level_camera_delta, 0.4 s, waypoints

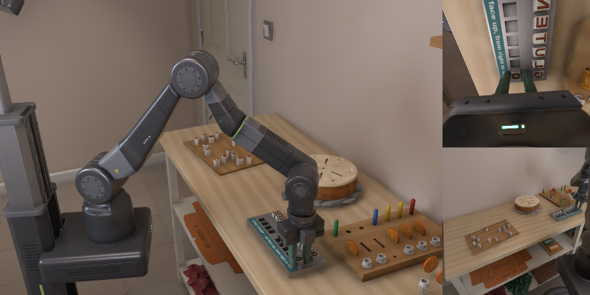R 171 768 951, 0 100 0, 93 0 36, 27. Base. Camera 802, -2 42 91, 100 4 0

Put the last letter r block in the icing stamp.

R495472527500495500500 B500500500
